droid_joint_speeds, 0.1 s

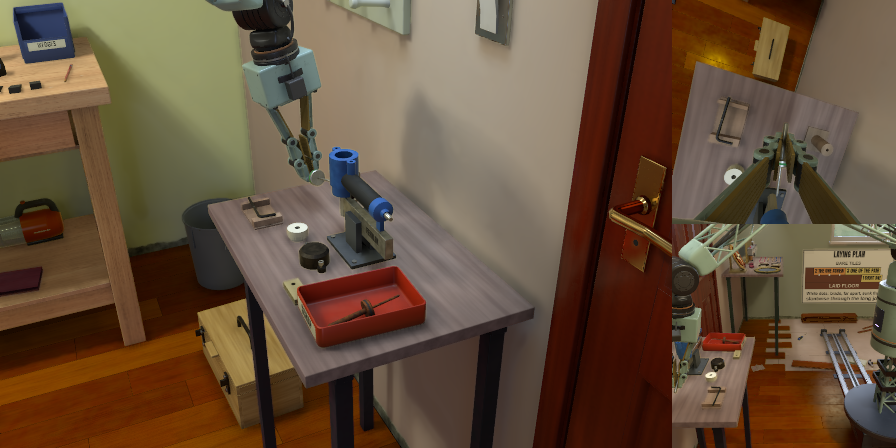R joints -33 68 55 -10 49 121, 963 553 85, 19 -4 -98, 97 15 18, 7. Torso joints 164. Base. Camera 538 -681 672, 32 81 -48, 92 -38 -3

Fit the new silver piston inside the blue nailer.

[-0.08, -0.03, -0.01, -0.37, 0.13, -0.59, 1.00, 0.000, 0.000, 0.000, 0.00]
